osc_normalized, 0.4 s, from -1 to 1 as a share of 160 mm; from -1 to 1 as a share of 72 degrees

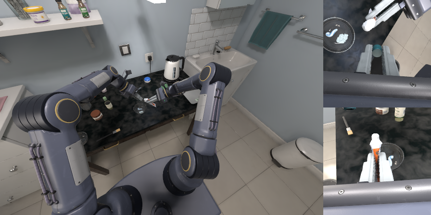R 541 -173 127, 21 89 -41, 97 -23 0, 7. L 524 -105 202, -14 -51 -85, -79 -46 40, 16. Camera 42 -34 705, 56 -26 -79, -43 -90 0

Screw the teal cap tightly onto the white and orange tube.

[-0.028, 0.014, 0.034, 0.050, -0.013, -0.002, 0.85, 0.112, -0.058, 0.008, 0.000, 0.000, 0.000, 0.83]
